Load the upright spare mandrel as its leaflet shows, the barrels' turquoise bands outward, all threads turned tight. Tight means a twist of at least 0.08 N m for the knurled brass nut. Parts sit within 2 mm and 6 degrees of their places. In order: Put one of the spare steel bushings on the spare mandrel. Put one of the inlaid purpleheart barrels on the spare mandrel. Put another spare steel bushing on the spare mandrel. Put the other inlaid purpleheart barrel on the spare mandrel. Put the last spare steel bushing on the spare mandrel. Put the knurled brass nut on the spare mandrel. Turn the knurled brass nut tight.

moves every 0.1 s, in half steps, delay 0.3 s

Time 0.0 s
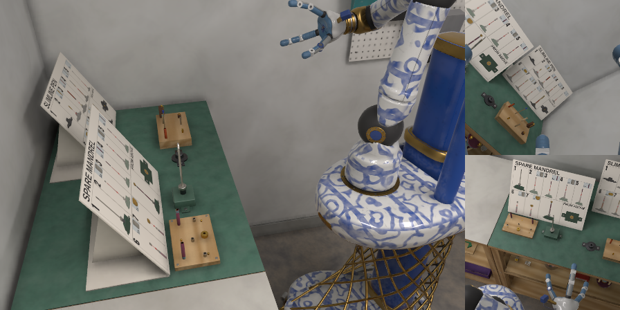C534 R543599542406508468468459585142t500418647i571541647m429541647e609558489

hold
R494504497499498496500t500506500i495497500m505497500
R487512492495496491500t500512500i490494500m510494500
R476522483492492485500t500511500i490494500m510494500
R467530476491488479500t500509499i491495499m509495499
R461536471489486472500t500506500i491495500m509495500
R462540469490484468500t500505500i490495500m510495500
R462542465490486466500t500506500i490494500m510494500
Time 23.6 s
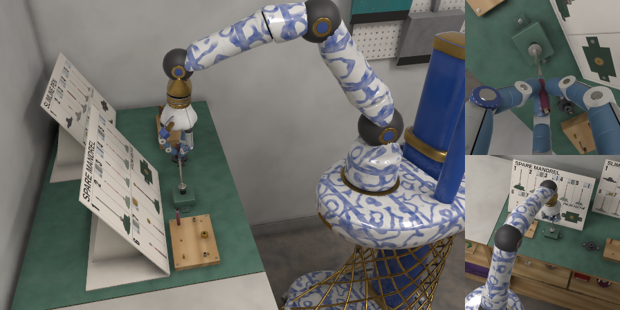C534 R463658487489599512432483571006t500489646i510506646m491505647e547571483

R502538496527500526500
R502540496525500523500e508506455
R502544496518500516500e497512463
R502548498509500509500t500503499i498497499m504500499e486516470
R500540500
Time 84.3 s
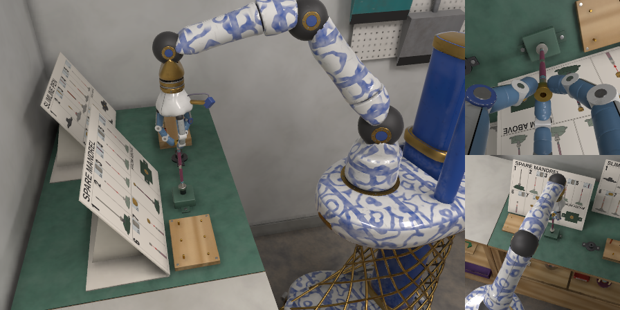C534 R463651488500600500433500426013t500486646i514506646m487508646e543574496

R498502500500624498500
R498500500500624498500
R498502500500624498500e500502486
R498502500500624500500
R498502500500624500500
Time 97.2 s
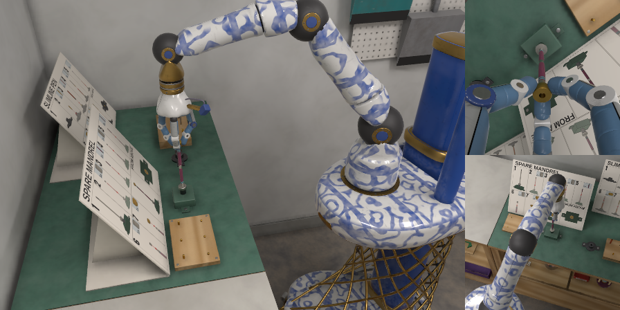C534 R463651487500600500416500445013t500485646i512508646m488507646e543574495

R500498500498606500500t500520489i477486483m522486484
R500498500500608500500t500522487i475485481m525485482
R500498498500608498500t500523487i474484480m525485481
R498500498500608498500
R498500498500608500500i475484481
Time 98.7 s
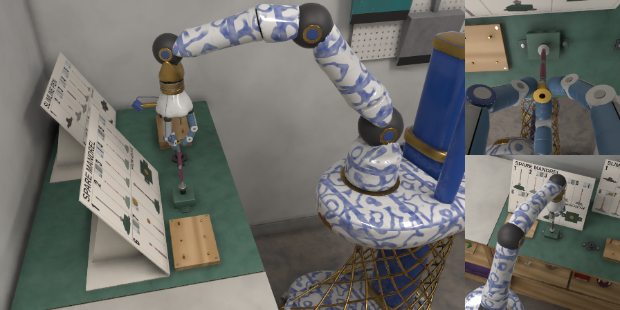C534 R463651487500600500542500591012t500486646i513506646m489509646e543574483

Ri471489480m521477481
hold
R498500500500500500500i471490481m521476481
hold
R498500500500502500500i471491480m520476481
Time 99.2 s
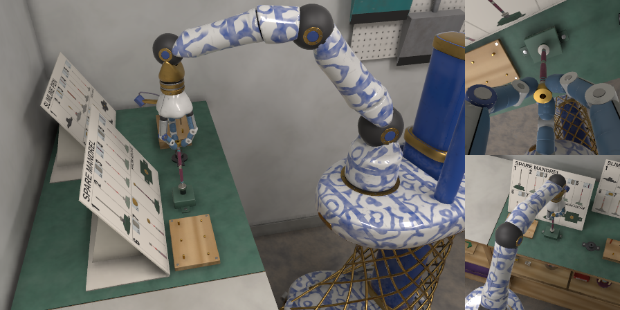C534 R463651487500600500564500577012t500486646i514504646m491510646e543574481

R498500500500504500500
R498500500500504500500
R498500500500504500500i471491481m520475481
R498500500500504500500
R498500500500504500500
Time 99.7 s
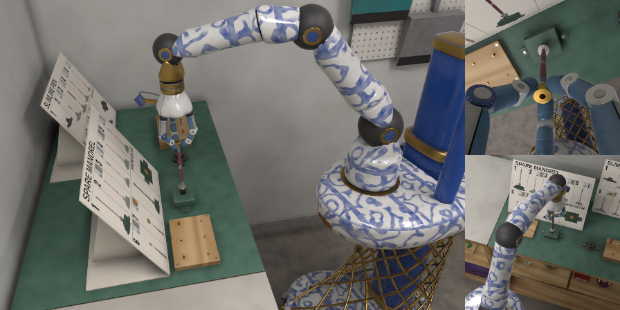C534 R463651487500600500566500575012t500486646i513505646m490510646e543574481

R498500500500504500500
R498500500500504500500i471491481m521474480
R498500500500504500500
hold
R498500500500504500500
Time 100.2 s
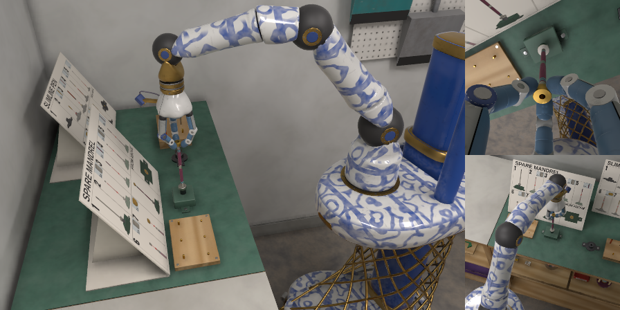C534 R463651488500600500569500573012t500486646i513506646m489509646e543574481

hold
R498500498500504502500t500517491i479491487m520482485
Rt500506497i492498496m506493496
Rt500499500i500501500m499500500
Rt500498500i500501500
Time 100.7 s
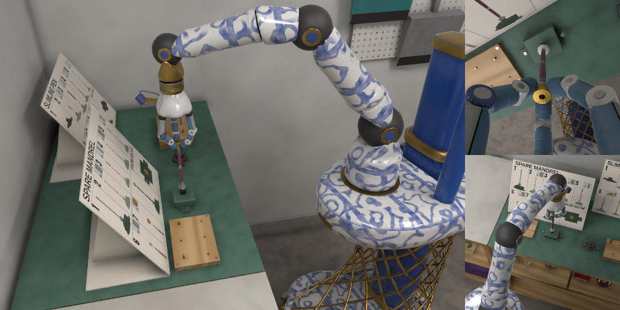C534 R463651488501600500571500570012t500486646i512507646m488508646e542575481

Rt500498500i501501500m498499500
Rt500498500m498499500
Rt500496500i503502499m496501499
Rt500496500i504502500m496501499
Ri504502500
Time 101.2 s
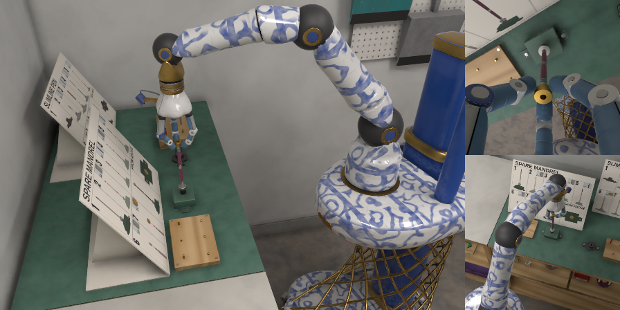C534 R463651487500600500572500570018t500484646i514508647m486511647e543574481

Ri502501500m499500500
hold
Rm500499500
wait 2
R500486500t500493500i505503500m495503500
R502472500i506504500m494503500
R504458501502498500500m495503500
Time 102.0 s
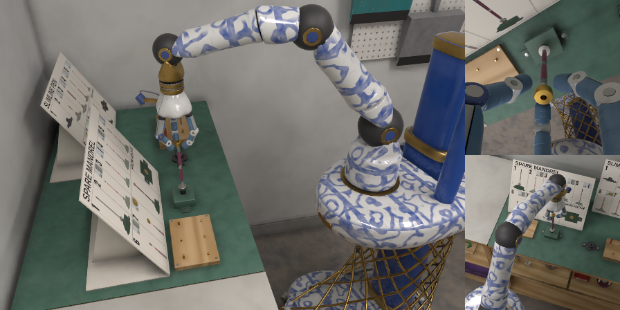C534 R463651487500600500572500570026t500479646i518510646m482511646e543574481

R510452501502492502500t500498500
R518452500505476511500
R528456500508460519500
R534460498511452524500
R535462496511450524500
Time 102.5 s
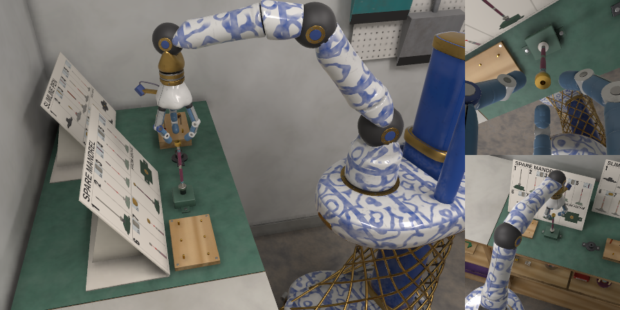C534 R463644487499600501570500571039t500473646i524514646m476514646e545573481

R536464499511450524500
R536464501511452524500
R536464501511454522500
R530468500510456519500
R522476499506468515500
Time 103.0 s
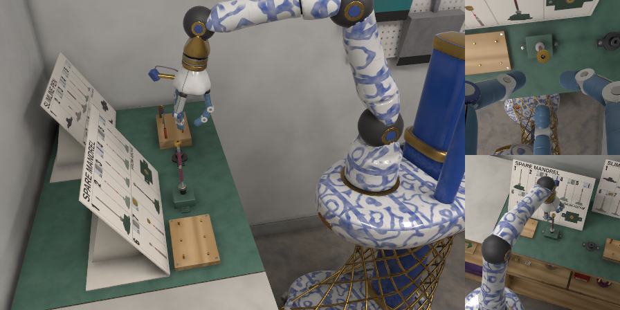C534 R471633487478598504535504593040t500472646i524514646m476514646e565562483

R514486500503480508500
R506494501
R502498500502498500500
hold
R500500500500500500500
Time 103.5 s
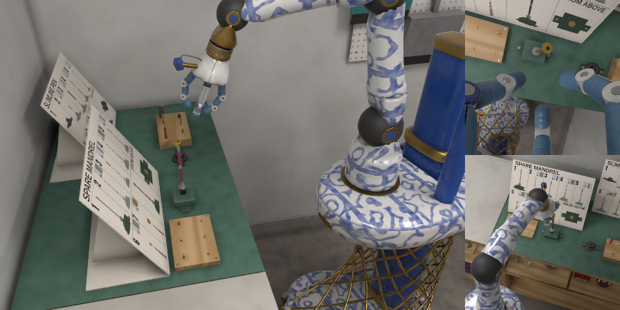C534 R477626487463593501503500600040t500472646i524514646m476514646e582557487

hold
hold
hold
hold
hold
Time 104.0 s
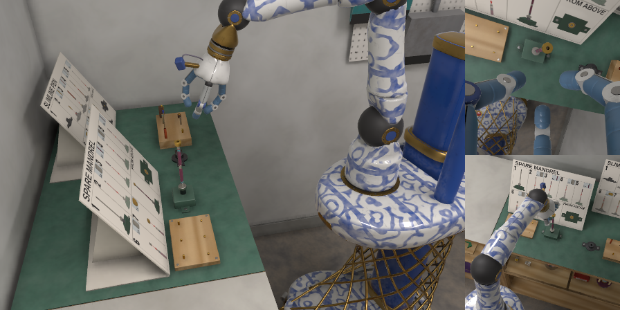C534 R478626487462593501501500600040t500472646i524514646m476514646e582557487

hold
hold
hold
hold
hold
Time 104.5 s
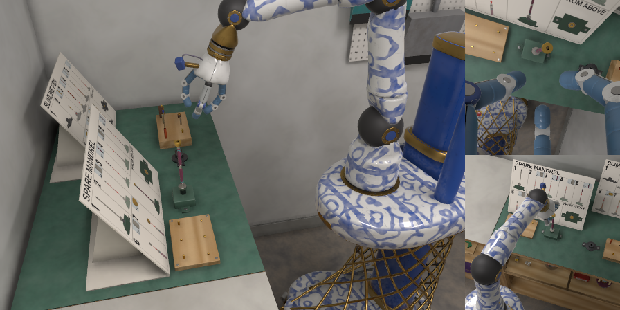C534 R478626487462593501502500600040t500472646i524514646m476514646e582557487

hold
hold
hold
hold
hold
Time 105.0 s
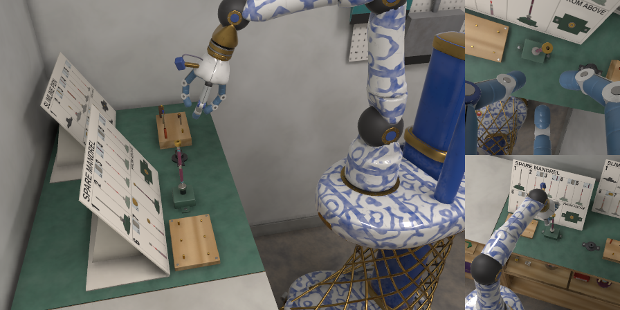C534 R478626487462593501502500600040t500472646i524514646m476514646e582557487

done
